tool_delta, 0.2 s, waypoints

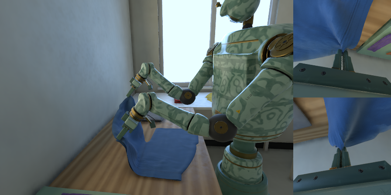R -129 253 1028, -63 77 10, -16 0 -99, 3. L -136 353 667, -63 77 9, -15 0 -99, 6. Base. Camera 1298, -1 26 97, 100 5 0

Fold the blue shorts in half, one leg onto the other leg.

R500501499500500500497 L499501499500500500498 B500500500
